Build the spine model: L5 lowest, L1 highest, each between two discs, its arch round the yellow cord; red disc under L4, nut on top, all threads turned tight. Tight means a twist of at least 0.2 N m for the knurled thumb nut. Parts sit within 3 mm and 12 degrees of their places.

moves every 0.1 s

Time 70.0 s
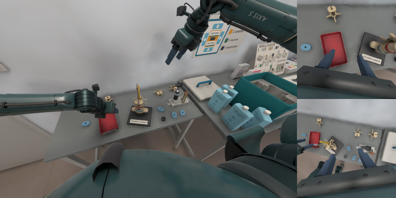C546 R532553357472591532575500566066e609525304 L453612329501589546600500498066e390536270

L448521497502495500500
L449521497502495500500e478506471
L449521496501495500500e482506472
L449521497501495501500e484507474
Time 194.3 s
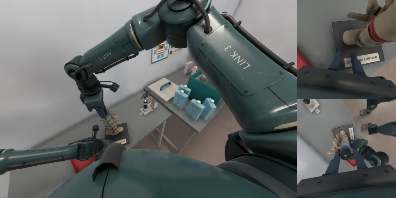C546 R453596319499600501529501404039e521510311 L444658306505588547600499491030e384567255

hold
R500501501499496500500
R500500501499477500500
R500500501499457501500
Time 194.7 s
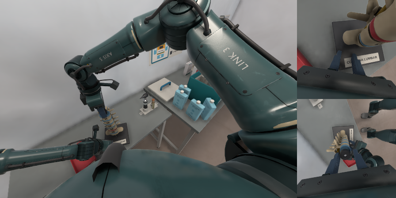C546 R453595319500600500550500414039e521512312 L444658306505588547600500491030e384567255

R500501501500448501500
R500501502500446501500
R499500502500446501500e503508505
R500500501499446502500
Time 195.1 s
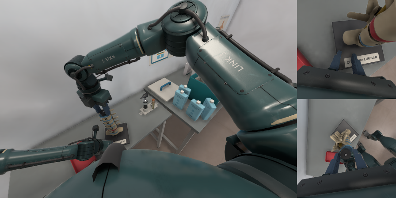C546 R453596319500600500594500467039e523516315 L444658306505588547600500491030e384567255

R500500501499446501500
R500501501500446501500
R499500501500447502500
R500500501500447502500
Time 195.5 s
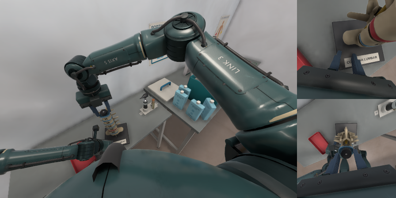C546 R453596319500600500584500555039e524521317 L444658306505588547600500491030e384567255

R500500501500446501500
R499501501499446501500
R499501502499446501500e501504501
R500501502500447501500
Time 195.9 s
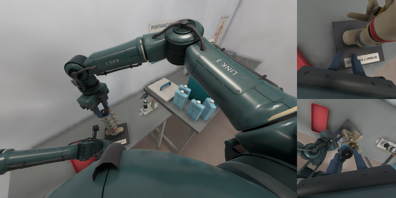C546 R453596319500600500517500599039e525524319 L444658306505588547600500491030e384567255

R500500501500446501500
R500500501500446501500
R500500501499447502500
R500501501499446501500
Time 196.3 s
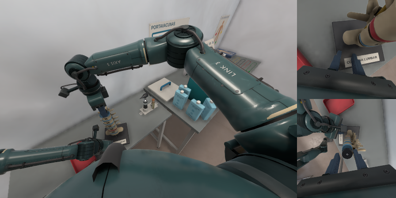C546 R453595319500600500441500581039e526527320 L444658306505588547600500491030e384567255

R499501501500446501500
R499501501500446501500
R500500502500446501500
R500500502499446501500
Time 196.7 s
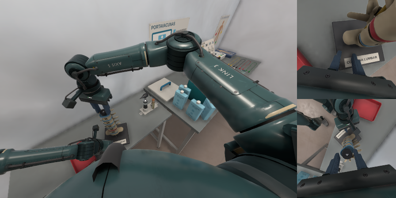C546 R453595319500600501401500512039e527530320 L444658306505588547600500491030e384567255

R499501501499446501500e502504501
R500501501500446501500
R500500501500446501500
R500500501500446501500
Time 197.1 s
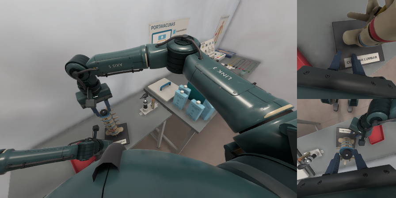C546 R453596319500600500417500444039e527532321 L444659306505588547600500491030e384568255

R499501501500446501500
R499501501499450501500
R500500501499469501500
R500501501500489500500
